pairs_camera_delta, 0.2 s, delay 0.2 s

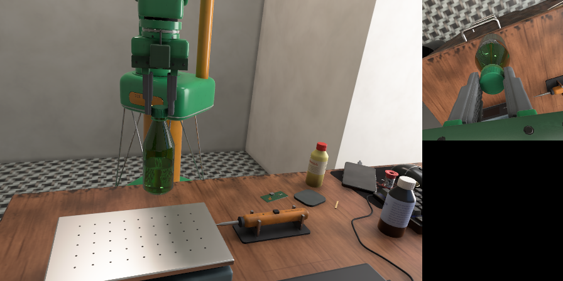R -96 -62 577, -7 93 35, 99 2 16, 30. Camera 330, 8 -93 -36

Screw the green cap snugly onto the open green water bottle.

position x=-1 y=+8 z=+4 rotation rx=-2.2 ry=+30.6 rz=+12.0 grip=-30
